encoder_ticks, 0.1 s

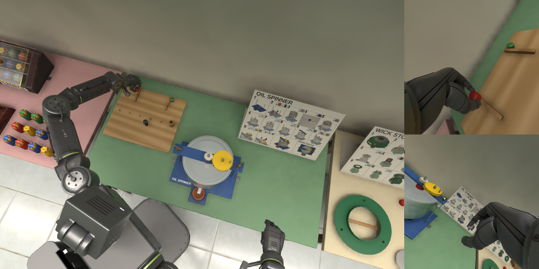R joints 127 102 -104 127 101 -55 -2, 423 -330 1149, 29 17 -94, 81 47 34, 15, tips 12 20 104, 13 59 106, 5 37 62, -8 34 55, -18 33 50. L joints 92 79 -120 74 97 -26 2, 510 567 877, -1 1 -100, -99 -13 0, 8, tips 13 -24 104, 13 -54 105, 5 -37 56, -8 -34 51, -17 -33 46. Torso joints 735. Base. Camera 241 -163 2055, 27 24 -93, 72 -69 3
3490,3207,869,3494,3192,1419,2020,15,12,20,104,13,59,106,5,37,62,-8,34,55,-18,33,50,3091,2944,686,2894,3147,1748,2073,8,13,-24,104,13,-54,105,5,-37,56,-8,-34,51,-17,-33,46,735,0,0,2048

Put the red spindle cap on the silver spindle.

3490,3206,869,3494,3192,1419,2020,15,12,20,104,13,59,105,5,37,62,-8,34,55,-18,33,49,3159,2988,696,3088,2907,1670,2306,0,14,-32,102,14,-45,103,5,-37,55,-8,-34,50,-17,-33,44,735,0,0,2048
